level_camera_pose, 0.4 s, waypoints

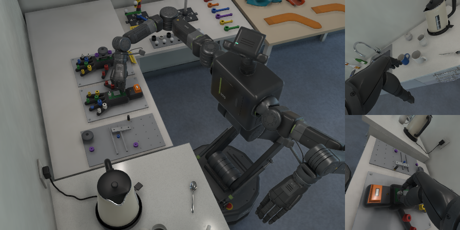R -198 1321 1204, -1 100 -5, -9 -5 -99, 1, tips 15 35 124, 16 58 126, 6 45 63, -10 42 56, -22 42 51. L 356 1051 481, 0 100 0, 83 0 55, 96, tips 15 12 123, 21 -106 124, 4 -106 125, -13 -107 122, -28 -104 102. Base. Camera 2250, 3 78 62, 100 -4 0
R450830551499600495491495401001t500500500i500500500m500500500r500500500l500500500 L589763370500600500583500555096t500500500i500500500m500500500r500500500l500500500 B500500500

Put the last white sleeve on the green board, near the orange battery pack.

R450833551499600495491495401001t501512496i502489496
